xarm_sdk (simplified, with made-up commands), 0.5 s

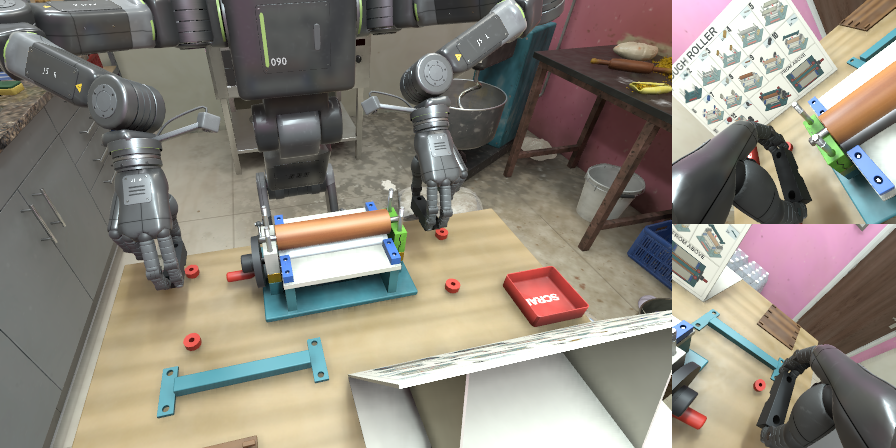R 528 -264 1033, 0 0 -100, 100 -1 0, 67, tips 15 6 125, 24 88 126, 6 88 125, -10 42 56, -22 42 51. L 474 161 1007, 0 0 -100, -100 2 0, 67, tips 15 -6 124, 24 -88 126, 6 -88 125, -10 -43 56, -22 -42 51. Base. Camera 966 -115 1429, -75 17 -64, 23 97 -1
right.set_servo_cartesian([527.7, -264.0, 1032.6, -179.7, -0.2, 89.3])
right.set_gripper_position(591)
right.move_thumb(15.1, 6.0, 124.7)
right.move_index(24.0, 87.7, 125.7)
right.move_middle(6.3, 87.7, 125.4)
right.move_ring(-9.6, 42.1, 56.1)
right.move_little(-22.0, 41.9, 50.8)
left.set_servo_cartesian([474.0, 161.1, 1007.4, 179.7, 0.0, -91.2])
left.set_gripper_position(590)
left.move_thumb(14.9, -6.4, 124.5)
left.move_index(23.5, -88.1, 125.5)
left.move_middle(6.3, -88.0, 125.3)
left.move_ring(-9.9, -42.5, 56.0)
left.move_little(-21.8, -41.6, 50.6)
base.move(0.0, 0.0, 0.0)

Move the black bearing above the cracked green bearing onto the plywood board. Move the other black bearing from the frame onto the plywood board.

right.set_servo_cartesian([551.2, -349.4, 941.5, -179.9, -0.1, 89.2])
right.set_gripper_position(461)
right.move_thumb(16.0, 26.4, 123.6)
right.move_index(23.4, 76.8, 125.5)
right.move_middle(6.5, 76.8, 124.0)
right.move_ring(-9.8, 41.9, 56.4)
right.move_little(-21.7, 41.9, 50.7)
left.set_servo_cartesian([472.0, 167.0, 921.4, 179.8, 0.0, -91.1])
left.set_gripper_position(458)
left.move_thumb(15.9, -28.2, 123.2)
left.move_index(23.3, -77.4, 125.4)
left.move_middle(6.1, -76.7, 124.1)
left.move_ring(-10.0, -42.7, 55.8)
left.move_little(-21.3, -41.2, 51.4)
base.move(0.0, -0.1, 0.0)
